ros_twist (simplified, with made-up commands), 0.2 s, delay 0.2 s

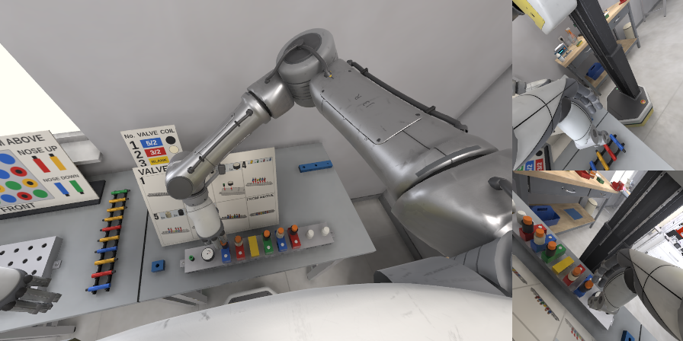R 358 63 134, 7 2 -100, -97 -24 -8, 27, tips 15 29 135, 25 73 135, 6 73 135, -11 43 71. L 256 464 202, 0 0 -100, 36 93 0, 45, tips 14 -20 134, 26 -81 136, 6 -81 135, -11 -44 71. Base. Head -11 54. Camera 127 -9 751, 57 -11 -81, -19 -98 0

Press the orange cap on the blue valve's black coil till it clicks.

right_twist: {linear: {x: 0.000, y: 0.000, z: -0.028}, angular: {x: 0.00, y: 0.00, z: 0.00}}
right_gripper: {position: 0.027}
right_thumb: {thumb_x: 0.000, thumb_y: 0.000, thumb_z: 0.000}
right_index: {index_x: 0.000, index_y: 0.000, index_z: 0.000}
right_middle: {middle_x: 0.000, middle_y: 0.000, middle_z: 0.000}
right_ring: {ring_x: 0.000, ring_y: 0.000, ring_z: 0.000}
left_twist: {linear: {x: 0.000, y: 0.000, z: 0.000}, angular: {x: 0.00, y: 0.00, z: 0.00}}
left_gripper: {position: 0.045}
left_thumb: {thumb_x: 0.000, thumb_y: 0.000, thumb_z: 0.000}
left_index: {index_x: 0.000, index_y: 0.000, index_z: 0.000}
left_middle: {middle_x: 0.000, middle_y: 0.000, middle_z: 0.000}
left_ring: {ring_x: 0.000, ring_y: 0.000, ring_z: 0.000}
cmd_vel: {linear: {x: 0.000, y: 0.000}, angular: {z: 0.00}}
head: {pan: 0.00, tilt: 0.00}
